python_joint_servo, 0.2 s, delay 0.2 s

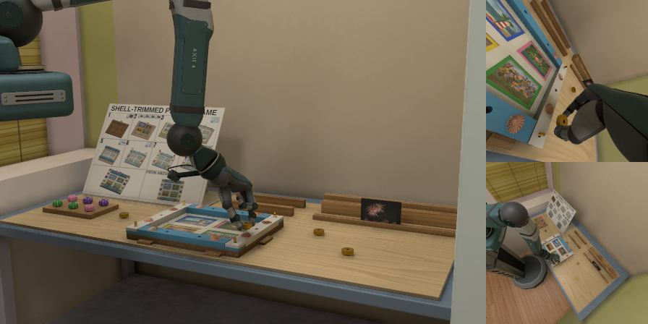R joints 20 66 121 -49 -35, 486 -159 880, 5 -38 -92, 99 13 0, 11, tips 15 29 124, 15 65 125, 7 44 65. Torso joints 845. Base. Camera -268 -1136 1259, 60 78 -19, 79 -61 -1
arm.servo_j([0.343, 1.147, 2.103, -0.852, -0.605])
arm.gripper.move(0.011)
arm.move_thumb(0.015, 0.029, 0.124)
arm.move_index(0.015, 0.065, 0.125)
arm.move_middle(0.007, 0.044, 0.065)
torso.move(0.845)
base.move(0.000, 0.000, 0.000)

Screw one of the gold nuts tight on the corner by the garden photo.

arm.servo_j([0.363, 1.169, 2.170, -0.940, -0.605])
arm.gripper.move(0.000)
arm.move_thumb(0.015, 0.040, 0.121)
arm.move_index(0.017, 0.053, 0.122)
arm.move_middle(0.007, 0.045, 0.063)
